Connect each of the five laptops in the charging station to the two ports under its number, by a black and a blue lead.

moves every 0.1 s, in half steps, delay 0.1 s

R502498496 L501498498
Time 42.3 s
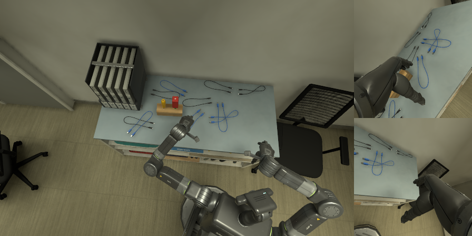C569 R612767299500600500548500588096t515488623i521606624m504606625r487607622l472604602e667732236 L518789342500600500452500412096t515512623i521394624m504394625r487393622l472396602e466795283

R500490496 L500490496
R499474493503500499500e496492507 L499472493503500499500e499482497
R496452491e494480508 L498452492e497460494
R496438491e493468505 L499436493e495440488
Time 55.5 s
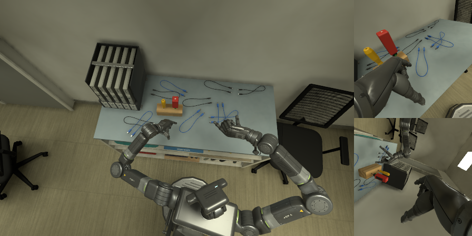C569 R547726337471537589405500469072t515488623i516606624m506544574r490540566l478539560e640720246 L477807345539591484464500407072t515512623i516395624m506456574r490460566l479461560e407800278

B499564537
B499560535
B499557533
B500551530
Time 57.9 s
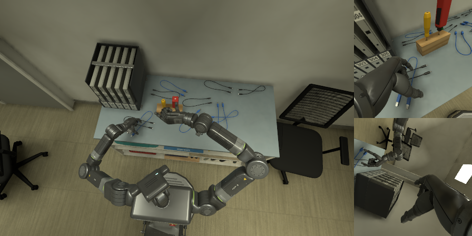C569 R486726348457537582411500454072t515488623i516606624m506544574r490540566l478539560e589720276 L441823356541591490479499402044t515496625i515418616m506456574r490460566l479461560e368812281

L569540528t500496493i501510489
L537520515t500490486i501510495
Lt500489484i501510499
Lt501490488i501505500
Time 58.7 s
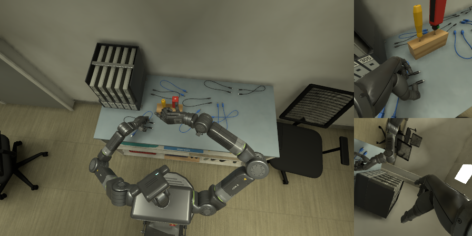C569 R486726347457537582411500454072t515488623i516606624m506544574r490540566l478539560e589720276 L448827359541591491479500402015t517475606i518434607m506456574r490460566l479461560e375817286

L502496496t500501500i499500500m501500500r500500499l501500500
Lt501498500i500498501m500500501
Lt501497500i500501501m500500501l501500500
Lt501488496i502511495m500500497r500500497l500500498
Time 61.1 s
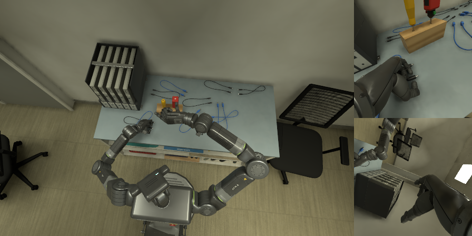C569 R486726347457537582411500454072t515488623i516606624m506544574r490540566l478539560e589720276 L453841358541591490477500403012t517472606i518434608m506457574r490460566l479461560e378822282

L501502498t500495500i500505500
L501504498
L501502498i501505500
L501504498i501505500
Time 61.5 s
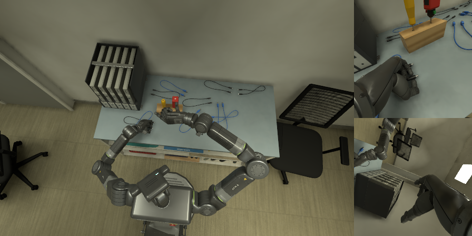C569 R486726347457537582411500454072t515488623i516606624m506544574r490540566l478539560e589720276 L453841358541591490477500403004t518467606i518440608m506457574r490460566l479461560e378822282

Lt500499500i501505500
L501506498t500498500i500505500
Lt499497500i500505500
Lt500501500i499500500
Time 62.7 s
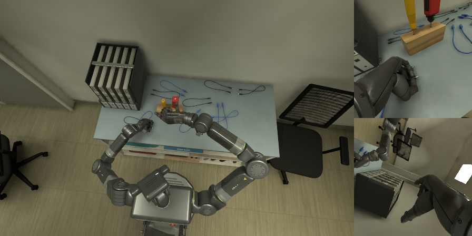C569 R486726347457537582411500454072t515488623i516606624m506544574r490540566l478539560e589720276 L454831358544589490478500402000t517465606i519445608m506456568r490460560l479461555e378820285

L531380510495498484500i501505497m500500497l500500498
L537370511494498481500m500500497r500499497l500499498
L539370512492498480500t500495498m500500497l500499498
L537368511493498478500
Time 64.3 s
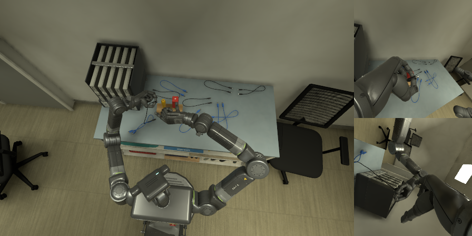C569 R486726347457537583411500454072t515488623i516606624m506544574r490540566l478539560e589720276 L472735365584551482482494402000t517465606i519445608m507455563r490458556l478458551e402781322

L496404498497500489500t500494497i502507496
L499412497t500492496i502508495
L501418498501500498500t500491496i502509494
L501420498t501490495i501510494
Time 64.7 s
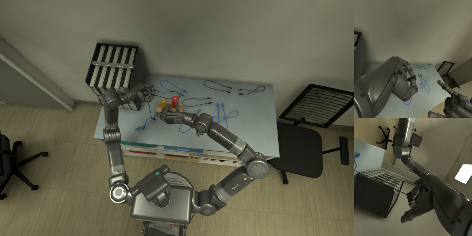C569 R487726347457537583411500454072t515488623i516606624m506544574r490540566l478539560e589720276 L472719365586548481482493402000t516465606i520445608m507455563r490457556l478458551e406768324

L499420497t501489494i501511493
L499420497
L501420498t501493496i500508495
L501422498t501496498i501505497r500500499
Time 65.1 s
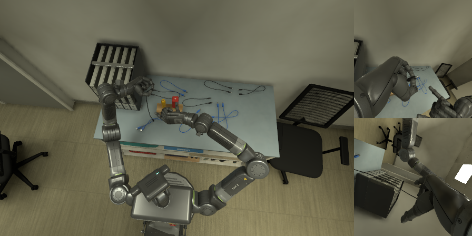C569 R486726347457537583411500454072t515488623i516606624m506544574r490540566l478539560e589720276 L471704365586548481482493402000t516465606i519445608m507455563r490457556l478458551e410754324

L503422495
L512426490
L524438485t500496498
L531462485
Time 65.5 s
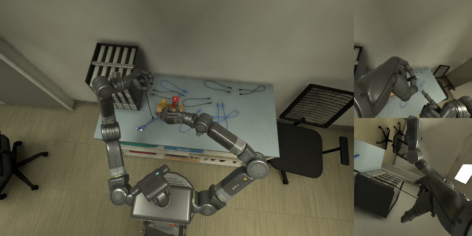C569 R487726347457537583411500454072t515488623i516606624m506544574r490540566l478539560e589720276 L474691364586548481482493402000t517465606i520445608m507455563r490457556l478458551e414740321

L531482485
L519496490
L508498493
L511498492
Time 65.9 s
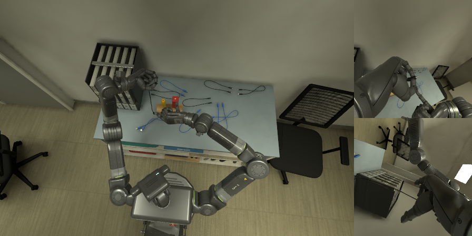C569 R487726347457537582411500454072t515488623i516606624m506544574r490540566l478539560e589720276 L478690362586548481482494402000t516465606i520445608m507455563r490457556l478458551e417739320

L521498486
L532498483
L529498484
L520498488
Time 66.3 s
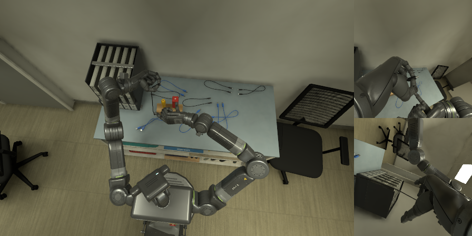C569 R487726347457537582411500454072t515488623i516606624m506544574r490540566l478539560e589720276 L482690360586548481482494402000t516465606i520445608m507455563r490457556l478458551e419739321

hold
hold
hold
hold
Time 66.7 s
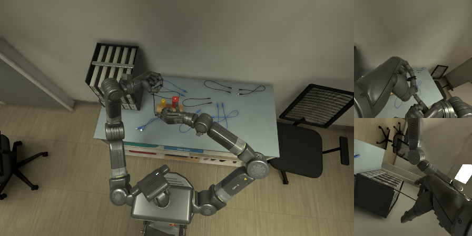C569 R487726347457537582411500454072t515488623i516606624m506544574r490540566l478539560e589720276 L484690360586548481482494402000t516465606i520445608m507455563r490457556l478458551e419739321

hold
hold
L497498496
hold
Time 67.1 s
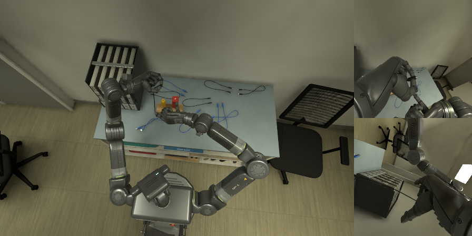C569 R487726347457537582411500454072t515488623i516606624m506544574r490540566l478539560e589720276 L483690359586548481482494402000t516465606i520445608m507455563r490457556l478458551e419739321

hold
hold
hold
hold
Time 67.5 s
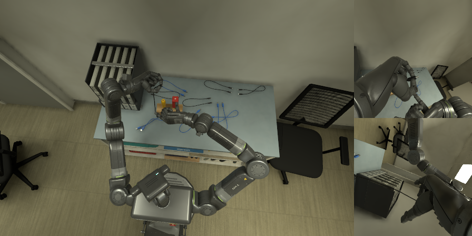C569 R487726347457537582411500454072t515488623i516606624m506544574r490540566l478539560e589720276 L483690359586548481482494402000t516465606i520445608m507455563r490457556l478458551e419739321

hold
hold
R499500497
R497508501
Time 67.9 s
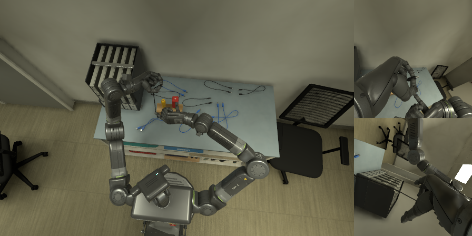C569 R487726347457537582411500454072t515488623i516606624m506544574r490540566l478539560e589720276 L483690359586548481482494402000t516465606i520445608m507455563r490457556l478458551e419739321

R494524503497500496500e500514516
R492546507497498494500e499524527
R488564510496498491500e501536537
R485580510496498491500e501548544
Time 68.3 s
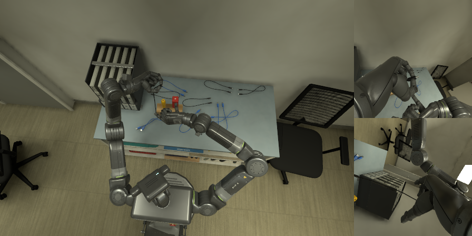C569 R485736349458540581412503453072t515488623i516606624m506544574r490540566l478539560e590724280 L483690359586548481482494402000t516465606i520445608m507455563r490457556l478458551e419739321

R482590508498498492500e500560550
R481596506498498492500e502570551
R479598505498498495500e503578549
R478596502e501586548 L500496496
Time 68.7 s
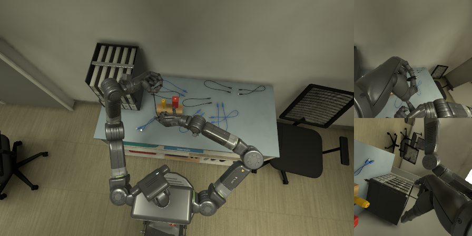C569 R481754351459544580413506452072t515488623i516606624m506544574r490540566l478539560e590736289 L483690359586548481482494402000t516465606i520445608m507455563r490457556l478458551e419739321

R478594499e499592545 Le500502500
R480582496504500502500e498594538
R480574494504502505500e497594530
R481560492503502506500e496592525
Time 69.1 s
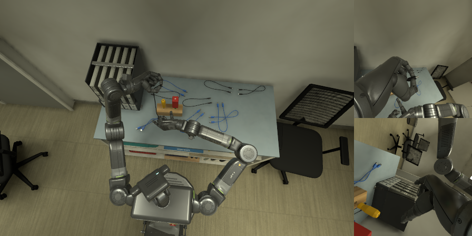C569 R477770351458542581412505452072t515488623i516606624m506544574r490540566l478539560e590753297 L483690359586548481482494402000t516465606i520445608m507455563r490457556l478458551e419739321

R484548492504502509500e496582516
R488540493504502509500e497572510
R492528494504504509500e497558505
R494520494e498544504
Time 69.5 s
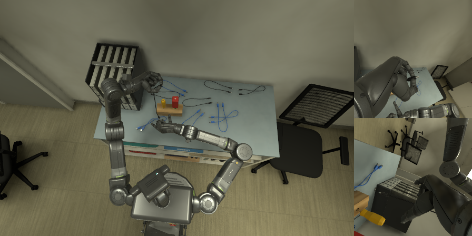C569 R475778350458538582411501454072t515488623i516606624m506544574r490540566l478539560e589767299 L483690359586548481482494402000t516465606i520445608m507455563r490457556l478458551e419739321

R496510495503502504500
R497502496
hold
hold
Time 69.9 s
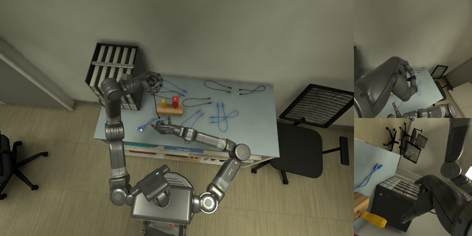C569 R475779349458536583411500454072t515488623i516606624m506544574r490540566l478539560e589771299 L483690359586548481482494402000t516465606i520445608m507455563r490457556l478458551e419739321

hold
hold
hold
R498498499 Lt500497499i500506496
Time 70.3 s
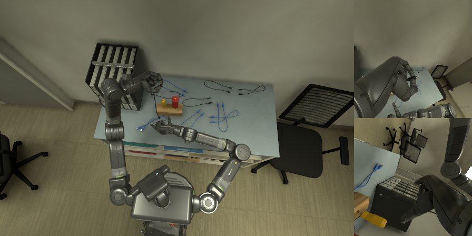C569 R475779350458537583411500454072t515488623i516606624m506544574r490540566l478539560e589771299 L483690359586548481482494402000t516465606i520445608m507455563r490457556l478458551e419739321

hold
hold
R499498497
hold
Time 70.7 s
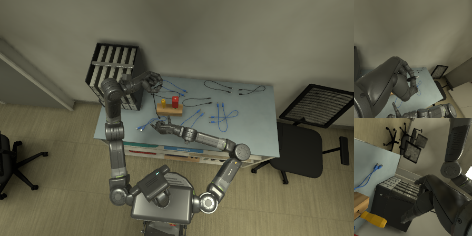C569 R475779350458537583411500454072t515488623i516606624m506544574r490540566l478539560e589771299 L483690359586548481482494402000t516465606i519445608m507455563r490457556l478458551e419739321

hold
hold
hold
hold
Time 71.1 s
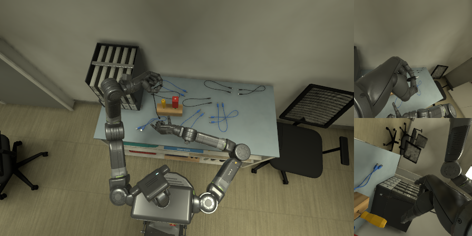C569 R475779350458537583411500454072t515488623i516606624m506544574r490540566l478539560e589771299 L483690359586548481482494402000t516466606i519445608m507455563r490457556l478458551e419739321

hold
Rt500502501i500498501
Rt500507501i500493501
Rt500512501i500489501
Rt500514501i500488501
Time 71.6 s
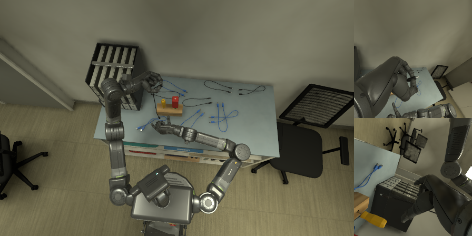C569 R475779350458537583411500454060t515495624i516596625m506544574r490540566l478539560e589771299 L483690359586548481482494402000t516466606i519445608m507455563r490457556l478458551e419739321

Ri499487492
Ri500487487
Rt500501497i501488483
Rt500504493i501490489
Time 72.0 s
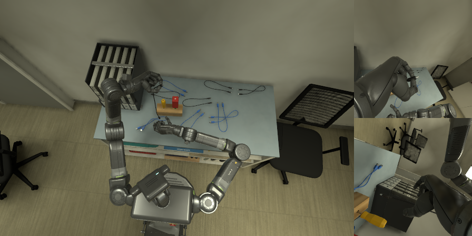C569 R475779350458537583411500454043t515504624i516580613m506544574r490540566l478539560e589771299 L483690359586548481482494402000t516466606i519445608m507455563r490457556l478458551e419739321

Rt500510486i501490495
Rt500511484i500497499
Rt501510488i501496500
Rt501509494
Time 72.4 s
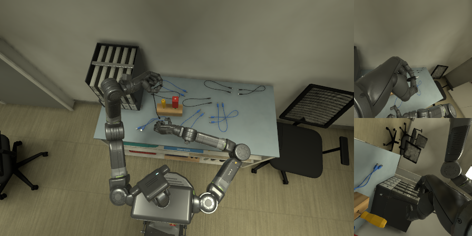C569 R475779350458537583411500454027t516516609i517573608m506544574r490540566l478539560e589771299 L483690359586548481482494402000t516466606i519445608m507455563r490457556l478458551e419739321

Rt500503501i501493498m500500499r500500499l500500499
Rt500500499i500499500m501500500l501500500
Rt500502499m500500501
Rt501503498m500500501
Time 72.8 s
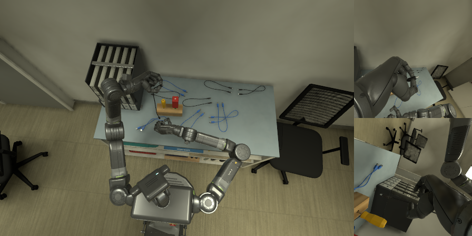C569 R475779350458537583411500454022t516520607i517569607m507544574r490540566l479539560e589771299 L483690359586548481482494402000t516466606i519445608m507455563r490457556l478458551e419739321

Rt501504499
hold
Rt500501500
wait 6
Lt500495498
hold
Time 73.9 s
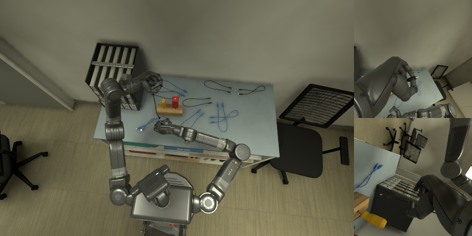C569 R475779350458537583411500454018t517524606i517570608m506544575r490540566l479539560e589771299 L483690359586548481482494402000t516466606i519445608m507455563r490457556l478458551e419739321

hold
hold
hold
hold
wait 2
